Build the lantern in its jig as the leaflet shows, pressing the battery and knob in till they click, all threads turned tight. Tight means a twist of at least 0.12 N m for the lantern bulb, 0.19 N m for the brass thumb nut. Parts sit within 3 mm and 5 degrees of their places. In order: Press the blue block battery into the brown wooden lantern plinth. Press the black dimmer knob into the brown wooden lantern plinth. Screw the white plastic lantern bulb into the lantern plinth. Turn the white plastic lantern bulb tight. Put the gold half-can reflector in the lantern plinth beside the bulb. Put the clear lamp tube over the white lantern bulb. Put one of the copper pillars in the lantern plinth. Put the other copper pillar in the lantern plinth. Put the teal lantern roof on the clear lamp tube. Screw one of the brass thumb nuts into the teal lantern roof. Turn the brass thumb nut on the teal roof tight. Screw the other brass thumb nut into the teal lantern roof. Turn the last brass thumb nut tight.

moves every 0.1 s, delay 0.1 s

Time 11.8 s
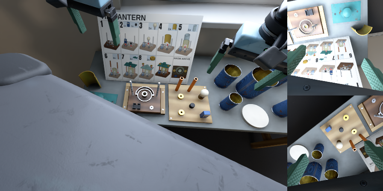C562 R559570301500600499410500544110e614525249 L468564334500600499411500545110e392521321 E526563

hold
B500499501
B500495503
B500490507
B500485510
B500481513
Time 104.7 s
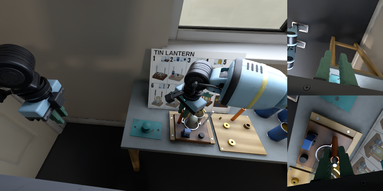C550 R542618325501600500448501585014e604551283 L432595307500600500504500600017e365530269 E506550

R500500500
hold
R500495500e501494500
R500487500
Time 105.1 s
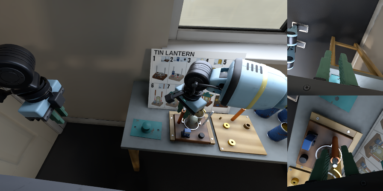C550 R542619325501600500448501585025e604551283 L432595307500600500504500600017e365530269 E506550

R503476500500500501513
R509468500
R515469502
R522480502500500500500
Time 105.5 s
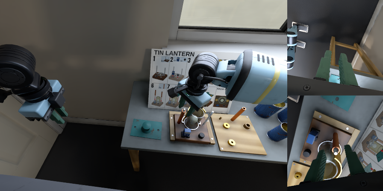C550 R545608325500600500448500585038e608545281 L432595307500600500504500600017e365530269 E506550

R532491503
R546498504
R553500505
R551500505
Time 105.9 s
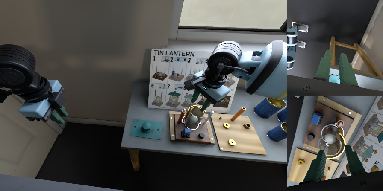C550 R558604327500600500448500585038e615544276 L432595307500600500504500600017e365530269 E506550

R544501505e519496481
R538504504
R541507504
R551511505
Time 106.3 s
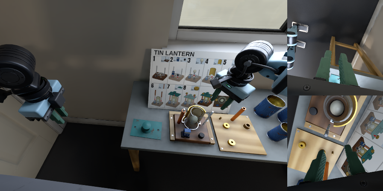C550 R579605329500600500448500585038e625543266 L432595307500600500504500600017e365530269 E506550

R558513506
R560513506
R552511505
R537508503
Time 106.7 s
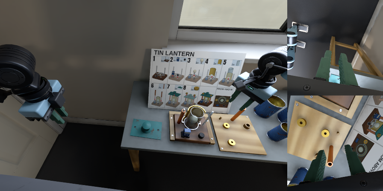C550 R600610331500600500448500585038e629545261 L432595307500600500504500600017e365530269 E506550

R521505502
R509502501
hold
hold
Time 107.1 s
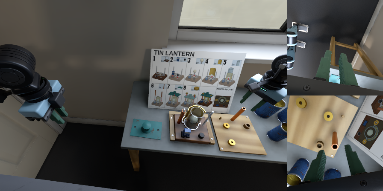C550 R612612331500600500448500585038e630546258 L432595307500600500504500600017e365530269 E506550

R498506500
R498513499
R499519499
R500520500
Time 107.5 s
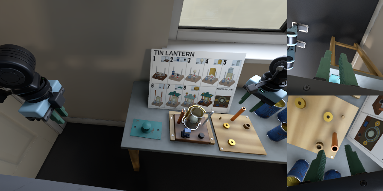C550 R611616331500600500448500585038e630548259 L432595307500600500504500600017e365530269 E506550

R499519500e498505502
R500515500e499502501
R500508500501500500500
hold
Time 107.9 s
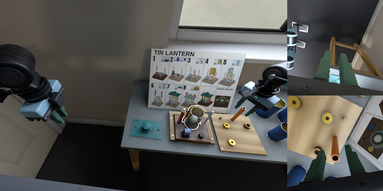C550 R611622331500600500448500585038e629549259 L432595307500600500504500600017e365530269 E506550

hold
R500500500500500500462
hold
hold
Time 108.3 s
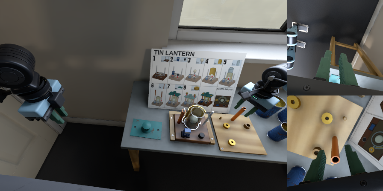C550 R611623331500600500448500585026e630549259 L432595307500600500504500600017e365530269 E506550

hold
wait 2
R500498501
R500492500
R500486500
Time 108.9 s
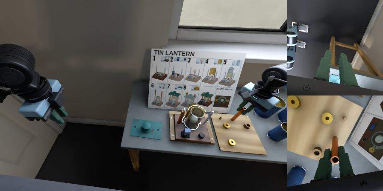C550 R611623331500600500448500585014e630549259 L432595307500600500504500600017e365530269 E506550

R500483500
R500484500
R500489500
hold
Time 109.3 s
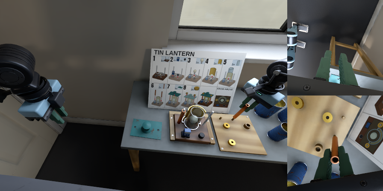C550 R611616331500600500448500585014e630547258 L432595307500600500504500600017e365530269 E506550

hold
hold
R495495499500503500500
R488488497500506500500
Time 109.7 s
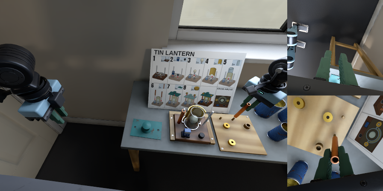C550 R611615331500600500448500586014e630547258 L432595307500600500504500600017e365530269 E506550

R478478495500510500500
R471471493500514500500
R465468492500517500500
R462468491499518500500
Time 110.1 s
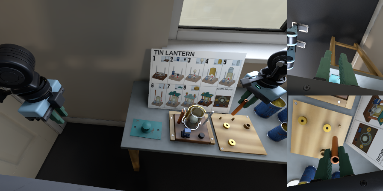C550 R601605329501600501464499593014e631544258 L432595307500600500504500600017e365530269 E506550

R459465491499520500500e493485510
R456463491500522500500e491482512
R455467490500522500500
R458474490499521501500
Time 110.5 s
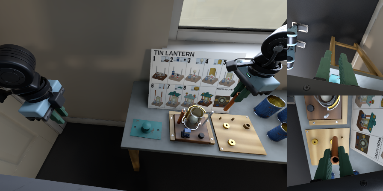C550 R580589325501600500497500600014e627537264 L432596307500600500504500600017e365530270 E506550

R468484493500516501500
R479494495500511500500
R489500497
hold
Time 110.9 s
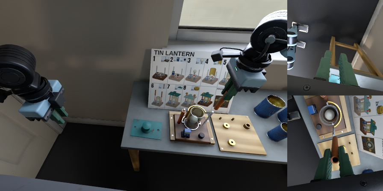C550 R571585322501600500514500599014e624535268 L432595307500600500504500600017e365530270 E506550

hold
hold
R500507500
R500512500499501500500
R500513500
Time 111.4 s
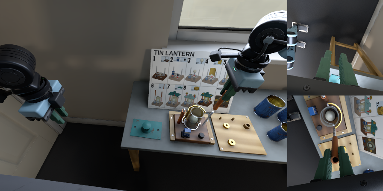C550 R570586322501600500514500599014e623535268 L432595307500600500504500600017e365530270 E506550

R500511500
R500514500
R500519500
R500527500
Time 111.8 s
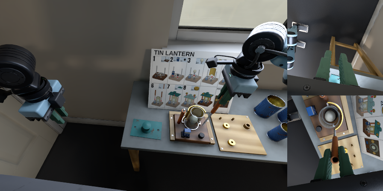C550 R570592322501600499515501599014e623538268 L432595307500600500504500600017e365530270 E506550

R500532500
R500535500e500512500
R500535500e499510501
R500533500e499513500
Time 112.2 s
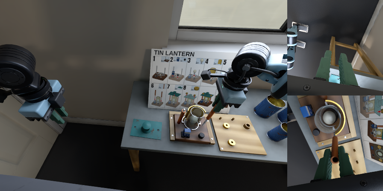C550 R570605322501600499515501599014e623543268 L432595307500600500504500600017e365530269 E506550

R500529500e498514500
R500521500e499509500
R500513500
R500506500
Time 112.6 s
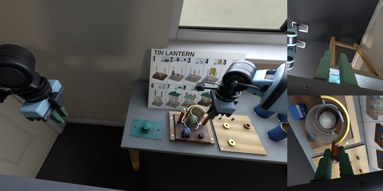C550 R570617322501600499515501599014e622548269 L432595307500600500504500600017e365530269 E506550

hold
hold
R500500500500500500511
hold
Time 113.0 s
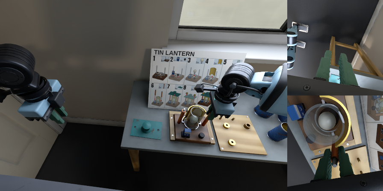C550 R570618322501600499515501599018e622548269 L432595307500600500504500600017e365530269 E506550

hold
hold
R500499500
R500493500
R499485500500499500539
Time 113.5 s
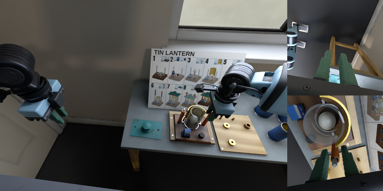C550 R570618322501600499515501599025e622548269 L432595307500600500504500600017e365530269 E506550

R496477499500497500500
R491474499500494500500
R476478500500484500500
R462485499500474500500
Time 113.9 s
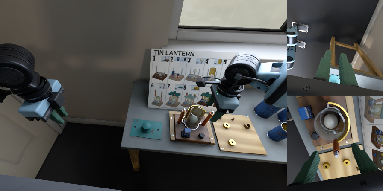C550 R565607322501600499503501600064e620544271 L432595307500600500504500600017e365530269 E506550

R458489499501472500500
R463491499501474500500
R467495499500477500500
R468499499500479500500e479497516
